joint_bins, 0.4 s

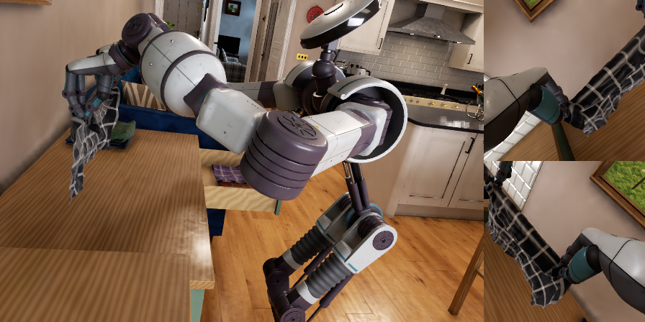R joints 93 41 -39 106 55 -84 19, 806 -177 1182, 22 0 -98, 88 42 19, 0, tips 21 48 153, 30 64 155, 4 61 154. L joints 116 50 -73 109 60 -72 44, 801 166 1179, 20 0 -98, -95 25 -19, 0, tips 22 -47 152, 30 -62 155, 8 -54 151. Torso joints 443. Base. Camera 584 1085 1436, -20 -91 -35, -98 16 15

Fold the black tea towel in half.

129 126 127 128 126 127 130 0 128 128 128 128 128 128 128 128 128 128 126 128 129 125 127 131 0 128 128 128 128 128 128 128 128 128 128 128 128 128
